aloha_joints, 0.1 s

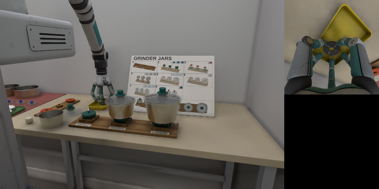R joints -8 73 66 0 40 -64, 698 93 30, 0 -1 -100, 30 95 -1, 60, tips 0 -38 147, 36 -10 147, 22 31 147, -22 31 147, -36 -11 147. Torso joints 834. Base. Camera -237 -368 346, 93 23 -27, 24 -97 -1
[-0.146, 1.281, 1.151, -0.008, 0.706, -1.112, 0.38, 0.000, -0.038, 0.147, 0.036, -0.010, 0.147, 0.022, 0.031, 0.147, -0.022, 0.031, 0.147, -0.036, -0.011, 0.147, 0.834, 0.000, 0.000, 0.000]

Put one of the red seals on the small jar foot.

[-0.145, 1.267, 1.164, -0.009, 0.707, -1.112, 0.40, 0.000, -0.039, 0.147, 0.037, -0.012, 0.147, 0.023, 0.032, 0.147, -0.023, 0.032, 0.147, -0.037, -0.012, 0.146, 0.834, 0.000, 0.000, 0.000]
